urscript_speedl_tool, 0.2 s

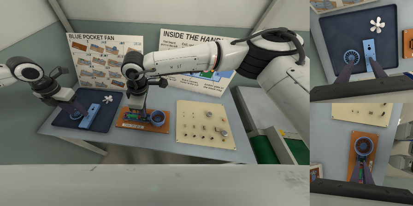R -54 432 244, 1 100 0, -14 0 -99, 11. L -382 453 258, 0 100 0, 99 0 -15, 62. Base. Head 0 55. Camera 496, 0 82 57, 100 0 0

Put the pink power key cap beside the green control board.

speedl(in_tool([-0.025, 0.002, 0.038, 0.00, 0.00, 0.00]), a=5) # right
rq_move(241) # right
speedl(in_tool([0.000, 0.000, 0.000, 0.00, 0.00, 0.00]), a=5) # left
rq_move(132) # left
set_base([0.000, 0.000, 0.00])
set_head([0.00, 0.00])
